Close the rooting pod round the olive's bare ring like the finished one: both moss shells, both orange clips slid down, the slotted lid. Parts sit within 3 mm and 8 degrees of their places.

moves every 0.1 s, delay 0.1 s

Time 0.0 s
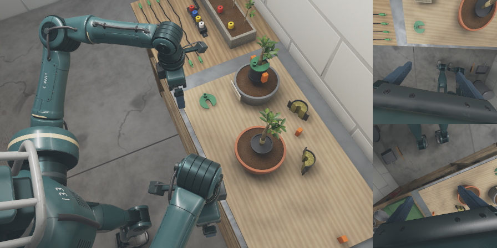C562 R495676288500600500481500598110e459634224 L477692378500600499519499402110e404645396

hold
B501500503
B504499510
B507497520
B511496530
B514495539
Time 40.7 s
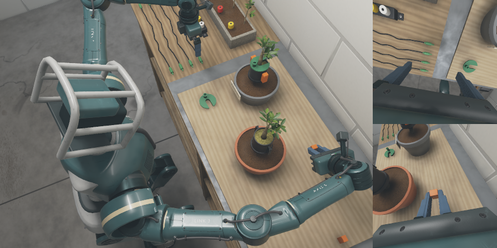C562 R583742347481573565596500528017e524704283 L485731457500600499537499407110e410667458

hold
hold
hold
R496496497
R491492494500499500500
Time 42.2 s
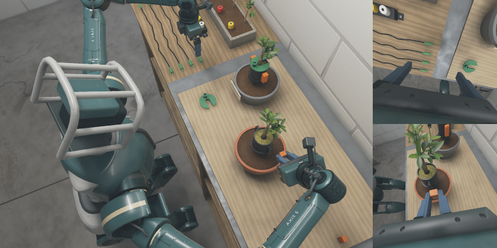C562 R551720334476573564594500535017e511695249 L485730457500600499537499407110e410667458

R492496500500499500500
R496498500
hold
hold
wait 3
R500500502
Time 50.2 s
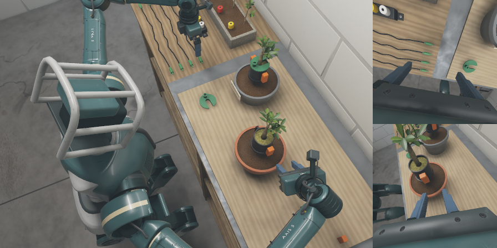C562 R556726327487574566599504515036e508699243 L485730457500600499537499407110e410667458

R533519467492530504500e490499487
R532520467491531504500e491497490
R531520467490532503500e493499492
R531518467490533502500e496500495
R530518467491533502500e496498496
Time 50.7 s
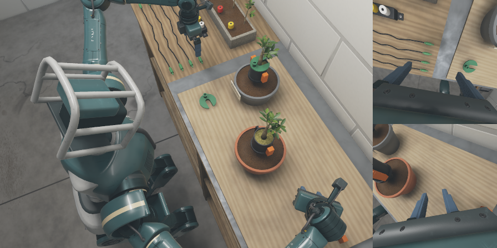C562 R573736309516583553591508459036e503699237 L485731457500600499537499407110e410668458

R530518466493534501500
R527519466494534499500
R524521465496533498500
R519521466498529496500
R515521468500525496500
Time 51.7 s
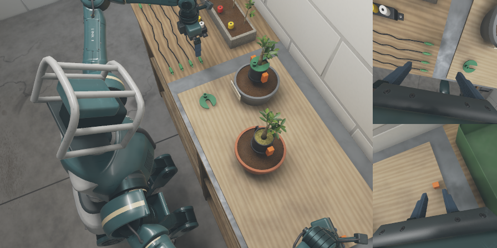C562 R590754279552584514525501403036e499702232 L485731457500600499537499407110e410667458

R501502497500502499500
hold
hold
hold
R502502501500498500500
R504504502500496500500
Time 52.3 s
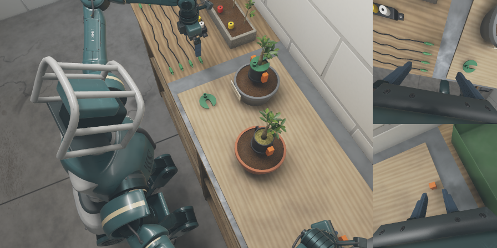C562 R591755278553584512522500402036e498703231 L485731457500600499537499407110e410667458

R507507503500494500500
R510510504500493500500
R510511505500494500500
R509511504
R507509503500499500500
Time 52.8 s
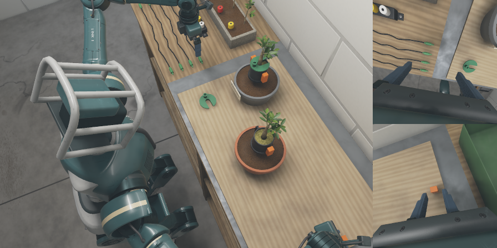C562 R595759280552584517532500405036e501704234 L485731457500600499537499407110e410667458

R505507502e505497506
R503504502
R502501500
R501501500
hold
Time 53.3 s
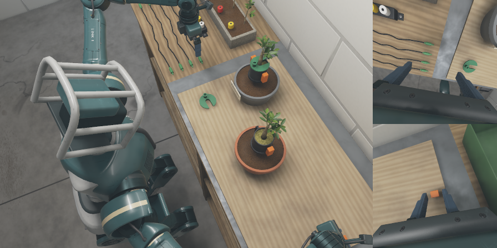C562 R597762280551584518532500405036e504703236 L485731457500600499537499407110e410667458

hold
R500500500500500500464
hold
hold
hold
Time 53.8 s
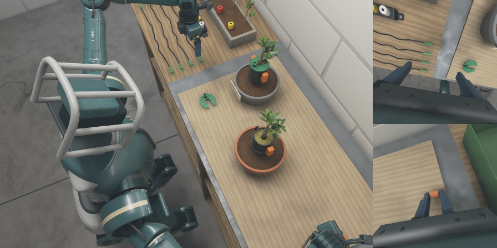C562 R597762280551584518533500405018e504703236 L485730457500600499537499407110e410667458

hold
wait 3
R499495500
R496488500
R488480504500502500500
R479476508500503501500
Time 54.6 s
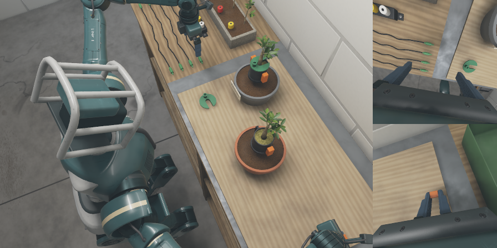C562 R596759281551584518532500405017e503703236 L485731457500600499537499407110e410667458

R468473515500505501500
R459473522499508502500
R453473526499509502500
R452474528499510502500
R452476529500511501500
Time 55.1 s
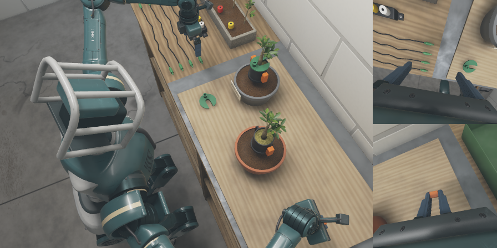C562 R576744292552585511520500402017e498700231 L485731457500600499537499407110e410667458

R453477530500511501500e504482509
R452478531500512501500e507476515
R452479532499513500500
R454481534499514499500
R456483536500515499500
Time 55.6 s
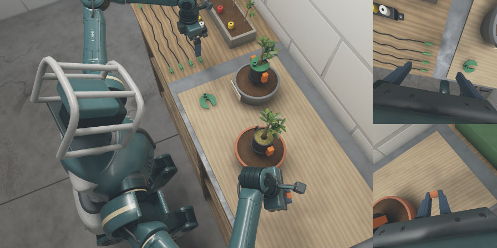C562 R552732309553585499498500400017e500690236 L485731457500600499537499407110e410667458

R457485538501516499500e514464547
R460486539501517498500e511462554
R461487541500518497500e508463562
R464488543500518498500e504468566
R468489545500518498500e497471568
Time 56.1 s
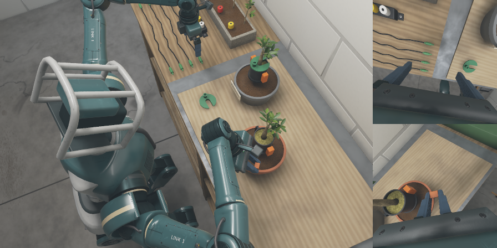C562 R531724330554582483468501405017e507671262 L485731457500600500537500407110e410667458

R472490546500519498500e486470571
R480491546499521497500e476471572
R489492544497522497500e471480571
R501494542495524496500e470491571
R511496538494526496500e477507569
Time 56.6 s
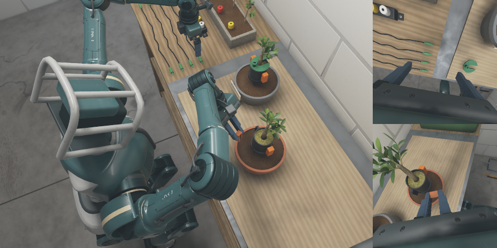C562 R521719354546579460435500424017e500657300 L485731457500600500537500407110e410667458

R518497531494525495500
R520499523494521496500
R518500516495516496500
R515500511497511497500
R511500507498508498500
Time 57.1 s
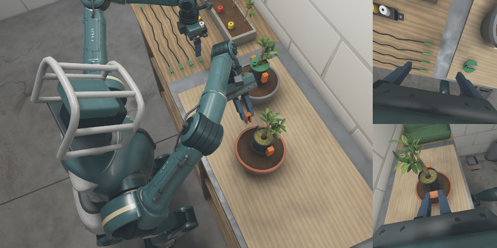C562 R530718367531570436411499455017e494667330 L485731457500600499537499407110e410667458

R508500504498506498500e494510515
R505501502e493503510
R502500502500501499500
R501500501
R501500500
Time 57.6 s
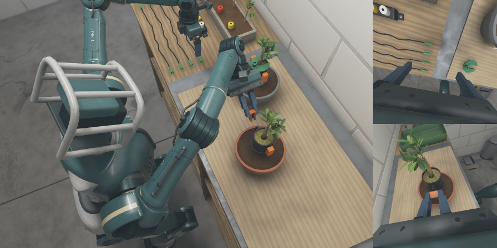C562 R534718369528568433407500462017e492671336 L485730457500600499537499407110e410667458

hold
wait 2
R500500499
R502500497
R503500496
R503500495
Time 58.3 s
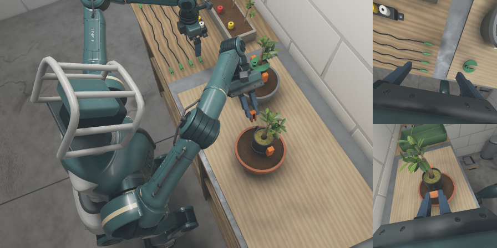C562 R534718368528568433407500462017e493671336 L485731457500600499537499407110e410667458

R503500495
R503500495
R503500495
R502500495
R502500495
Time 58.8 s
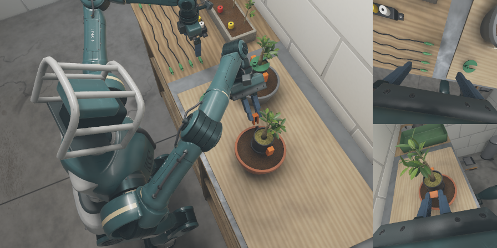C562 R536718366528568433407500462017e494670334 L485731457500600499537499407110e410667458

R503500496
R503500496
R503500495
R503500495
R503500495
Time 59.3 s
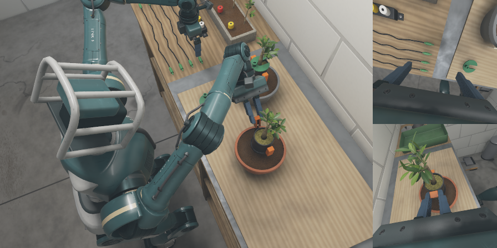C562 R537718363528569433407500462017e495669331 L485731457500600499537499407110e410667458

R503501496
R502501496
R502503497499500500500
R502505497
R502507497499500500500
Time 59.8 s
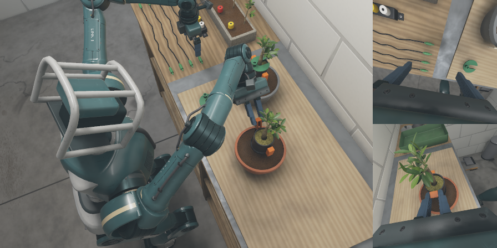C562 R538719362527569433408500462017e495668330 L485731457500600499537499407110e410667458

R502507497
R502509497
R502511496
R501501500500500500500
hold
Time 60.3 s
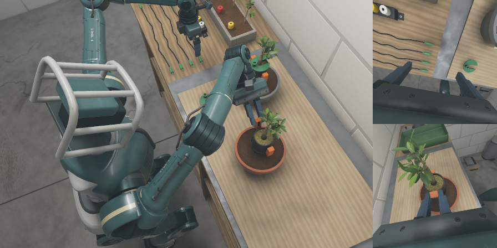C562 R537720362528568433408500462017e495669330 L485731457500600499537499407110e410667458

hold
R500501499
hold
hold
R501498499
R502495499500500501500
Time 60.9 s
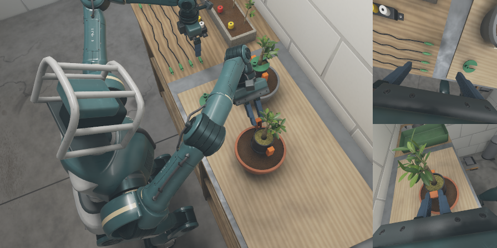C562 R538719362528569433408500462017e495668330 L485730457500600499537499407110e410667458

R501495501
R500496502499500500500
R499498503
hold
R500500501
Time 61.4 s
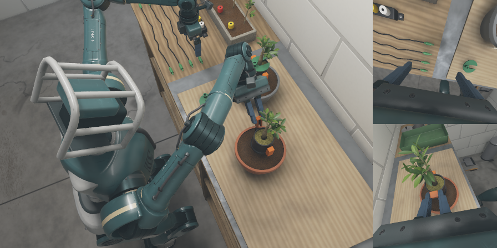C562 R538718363527568432408499462017e495669331 L485730457500600499537499407110e410667458

hold
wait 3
R499501499
R499501498501500501500
R499502496
R499502496501500501500
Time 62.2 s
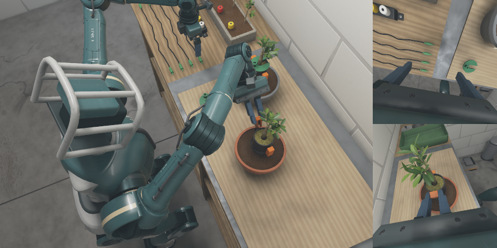C562 R538718362527569433408499462017e495669331 L485731457500600499537499407110e410667458

R499503497
R499504498
R500506499
R501506499
R502507499
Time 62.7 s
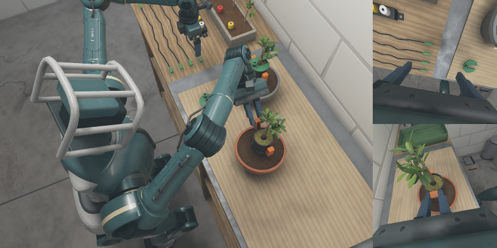C562 R537720362527570433408499462017e496668329 L485730457500600499537499407110e410667458

R502509499
R502511498
R501501500500500500500
R501501499500500501500
hold
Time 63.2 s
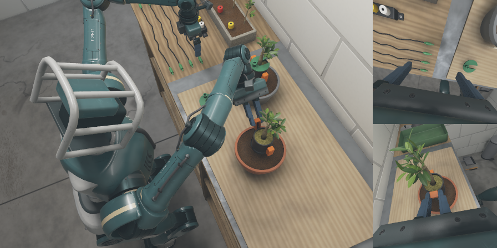C562 R537720362527569433407500462017e496668330 L485731457500600499537499407110e410667458

hold
R501501499
hold
hold
R501499499500500501500
R502496500
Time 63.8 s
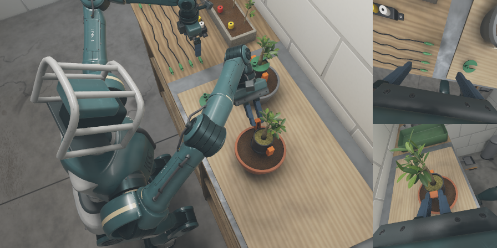C562 R537719362526570433408499462017e496668329 L485730457500600499537499407110e410667458

R501495502
R499496504
R499498504
hold
R500500501
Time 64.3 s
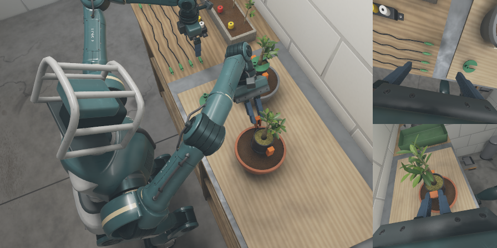C562 R537718363526570433408498462017e495669330 L485730457500600499537499407110e410667458

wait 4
R500500499501500500500
R500501497
R500501496
R501501495
R501501495501499500500
